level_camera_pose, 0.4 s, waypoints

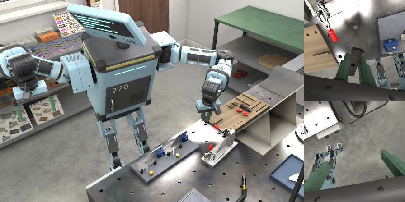R -451 699 884, 0 100 0, -88 0 -48, 110. L 258 981 1172, -1 99 15, -99 2 -17, 19. Base. Camera 1125, -1 59 80, 100 2 0
R387675471500600500412500452110 L565745543499599515401502483019 B500500500

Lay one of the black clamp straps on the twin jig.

L536748519491598515414500449000
